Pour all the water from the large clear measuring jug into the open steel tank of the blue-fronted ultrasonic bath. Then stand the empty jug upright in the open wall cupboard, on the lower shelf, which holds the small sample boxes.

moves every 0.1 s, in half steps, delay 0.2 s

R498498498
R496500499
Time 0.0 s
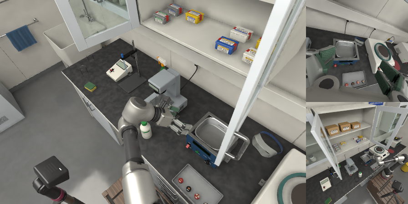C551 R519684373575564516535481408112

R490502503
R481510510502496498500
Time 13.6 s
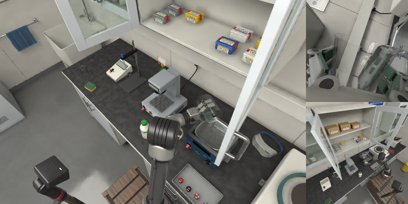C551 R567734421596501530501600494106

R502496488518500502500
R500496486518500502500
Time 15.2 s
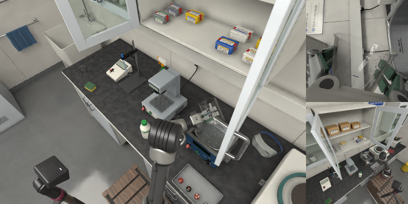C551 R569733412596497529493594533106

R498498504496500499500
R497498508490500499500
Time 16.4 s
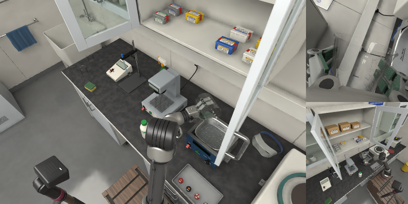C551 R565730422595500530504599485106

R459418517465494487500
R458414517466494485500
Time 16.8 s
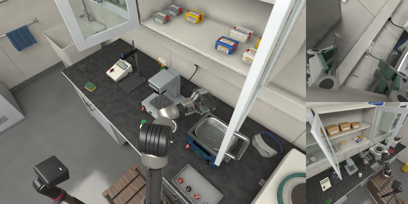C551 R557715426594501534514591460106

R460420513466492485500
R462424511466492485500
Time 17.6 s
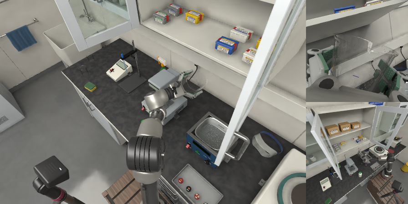C551 R541685433590502543536554424106

R466424512466490483500
R466418514468488484500
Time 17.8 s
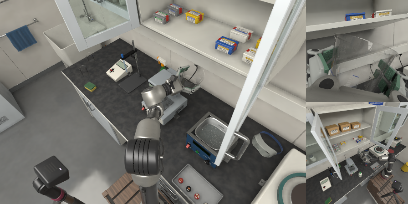C551 R538678435589503546541541418106

R466412514468488484500
R464406515472488486500
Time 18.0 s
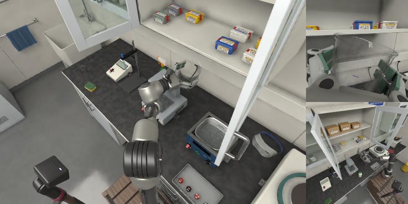C551 R534670437587504549546528416106

R465400520475486489500
R467394524481484491500
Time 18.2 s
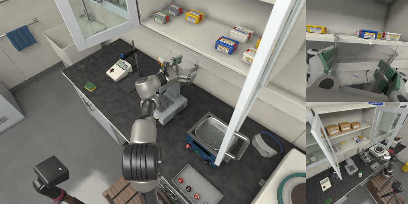C551 R531661439585505552551516415106

R472392527485484494500
R478396531491484495500
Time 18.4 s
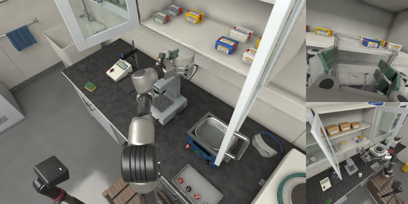C551 R527651441583507556555507417106

R483402534494486497500
R490418531498488498500
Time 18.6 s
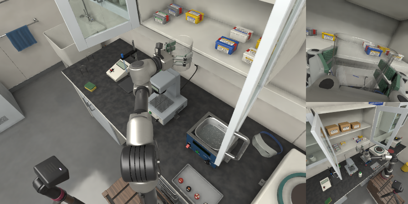C551 R525640445580509560560502420106

R492436527502490498500
R498458518
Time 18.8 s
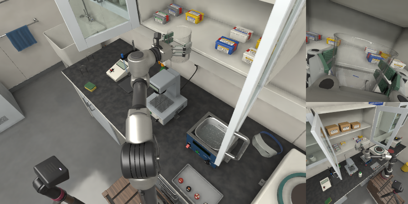C551 R523630449576510564564500423106

R500474512502496498500
R500484502
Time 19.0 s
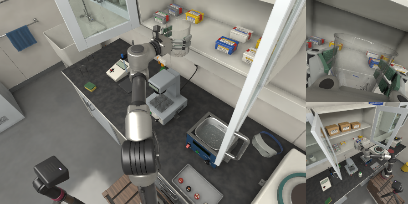C551 R523625452574509566566500425106

hold
R499496496
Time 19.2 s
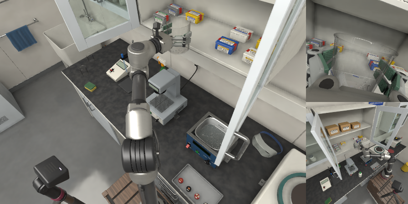C551 R523623453574508567567500426106

hold
hold
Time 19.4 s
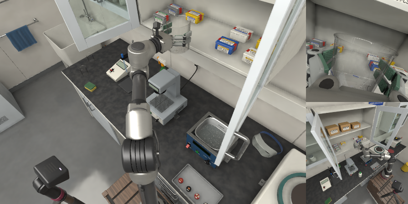C551 R523623453574508567567500426106

hold
hold
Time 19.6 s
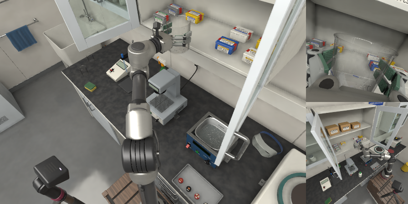C551 R523623453574508567567500426106

R501496496
hold
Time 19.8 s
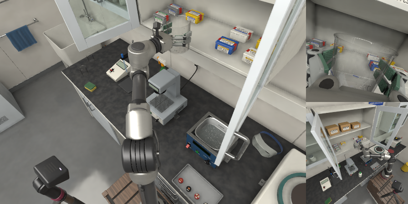C551 R523623453574508567567500426106

hold
hold
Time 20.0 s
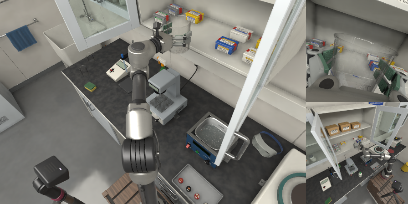C551 R523623453574508567567500426106

hold
R499496496498500500500
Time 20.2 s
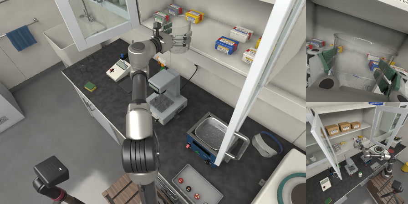C551 R523623453574508567567500426106

hold
hold
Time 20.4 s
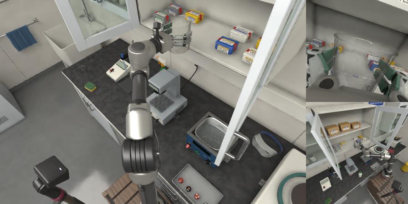C551 R523623453574508567567500426106

hold
hold
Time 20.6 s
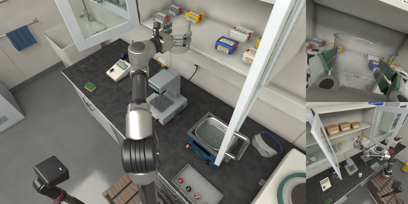C551 R523623453574509567567500426106

hold
hold
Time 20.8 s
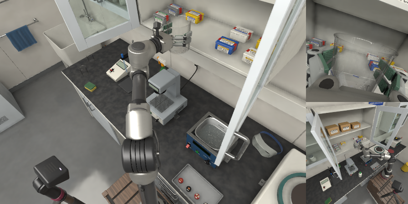C551 R523623453574509567567500426106

hold
hold
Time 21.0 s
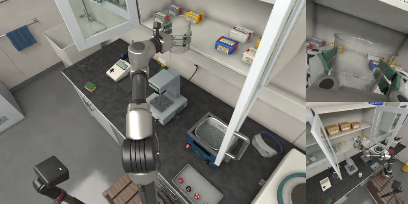C551 R523623453574509567567500426106

hold
hold
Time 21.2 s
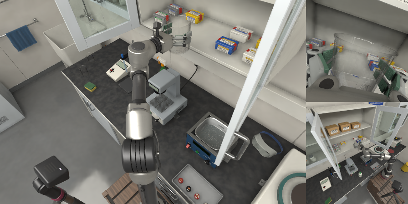C551 R523623453574509567567500426106

hold
hold
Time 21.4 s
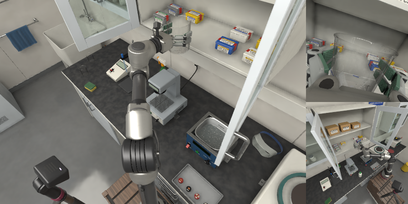C551 R523623453574509567567500426106

hold
hold
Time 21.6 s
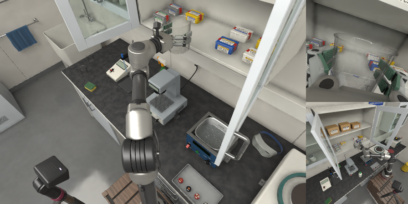C551 R523623453574509567567500426106

hold
hold
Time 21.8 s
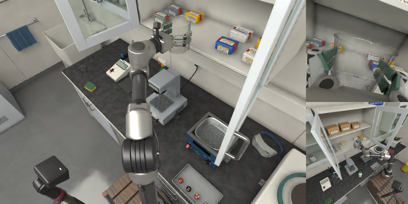C551 R523623453574509567567500426106

hold
hold
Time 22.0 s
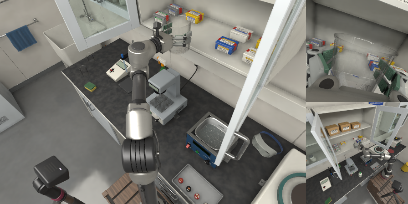C551 R523623453574509567567500426106

R504496502
R513498510
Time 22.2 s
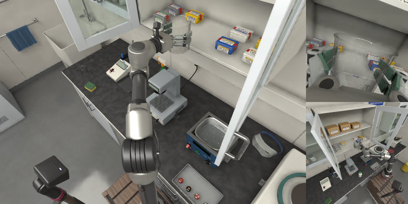C551 R523623453574509567567500426106

R529500524
R542502538
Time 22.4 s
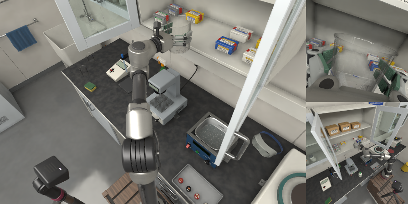C551 R524623453574509567567500426106

R554504549
R562506554
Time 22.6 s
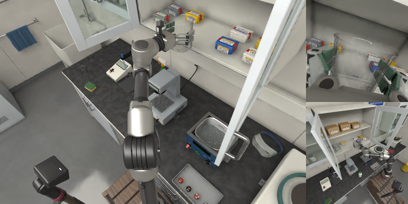C551 R528623457574509567567500426106

R565504557
R563504557
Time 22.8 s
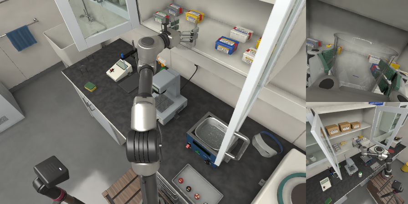C551 R534624462574509567567500426106

R563504557
R562506552
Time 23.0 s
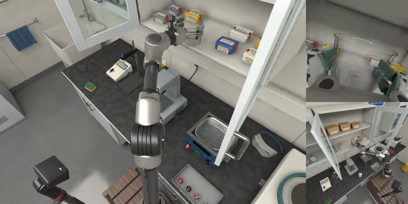C551 R541625469574509567567500426106

R553506545
R540508533
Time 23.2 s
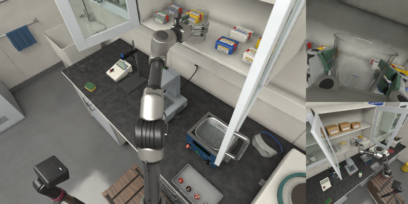C551 R548626475574509567567500426106

R522510519
R509512507
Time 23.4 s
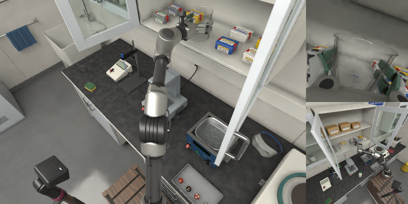C551 R553627480574509567567500426106

R500510498
R499510496
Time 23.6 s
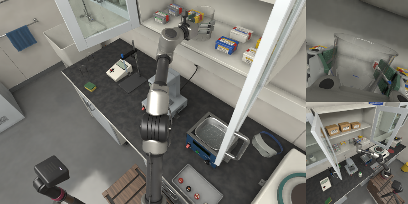C551 R555629482574509567567500426106

R499506496
R501504496
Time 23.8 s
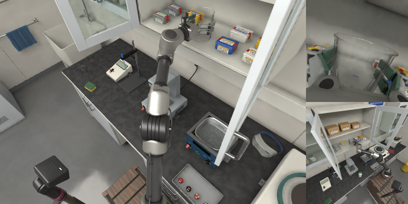C551 R555631482574508567567500426106

hold
hold
